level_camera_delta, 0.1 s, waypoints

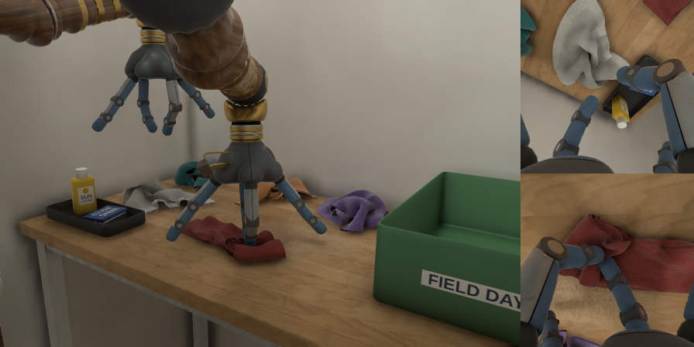R -22 314 757, 2 100 -9, -13 9 99, 0, tips 0 -20 176, 140 0 163, 0 0 177, -137 0 165. L -231 140 992, 0 100 0, 69 0 -72, 41, tips 0 30 179, 146 0 158, 0 -30 179, -144 0 160. Base. Camera 339, 0 25 97, 100 0 0

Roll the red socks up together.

R500501500500500500500t500517490i492500506m500472478r506500504 L500500501500502499499t500500500i500500500m500499500r497500497 B500500500
